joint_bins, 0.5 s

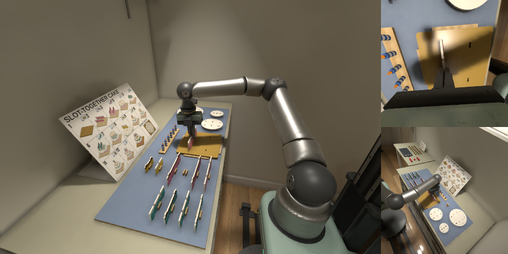R joints 84 66 92 100 -64 93 -73, 446 -273 55, -11 1 -99, -99 2 11, 3. Torso joints 421. Base. Camera 274 419 518, 22 -84 -50, -97 -23 -3

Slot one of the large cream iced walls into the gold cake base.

143 131 135 144 121 110 131 0 128 128 128 128
